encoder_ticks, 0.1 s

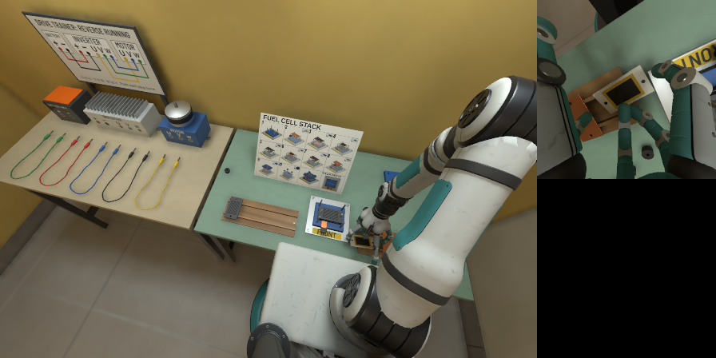R joints 16 40 131 -13 22 -13, 350 -106 50, -23 -2 -97, 96 16 -23, 73, tips 0 -119 127, 65 -21 147, 5 7 140, 1 -7 135, -64 -21 147. Torso joints 839. Base. Camera 8 203 909, 50 13 -86, 25 -97 0
2234,2508,3534,1901,2294,1900,73,0,-119,127,65,-21,147,5,7,140,1,-7,135,-64,-21,147,839,0,0,2048

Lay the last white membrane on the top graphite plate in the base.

2246,2518,3564,1866,2208,1949,58,0,-119,128,64,-21,147,-1,-1,134,2,-4,137,-65,-21,147,838,0,0,2048
